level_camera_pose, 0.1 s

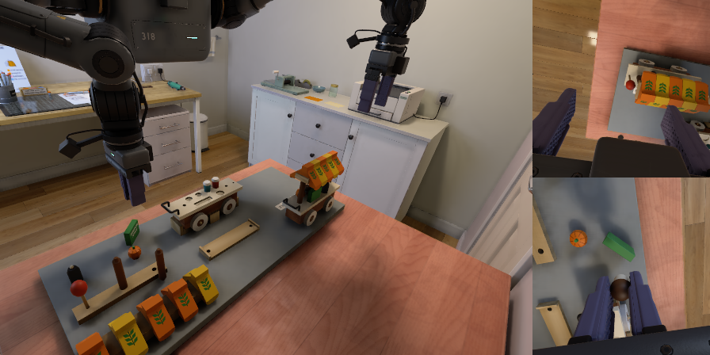R -254 354 475, 0 100 0, -74 0 67, 20. L 286 155 673, 0 100 0, -67 0 -74, 94. Base. Camera 486, 5 51 86, 100 -9 0
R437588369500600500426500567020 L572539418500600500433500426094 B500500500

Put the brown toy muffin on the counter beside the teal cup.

R446585376500600500426500567000
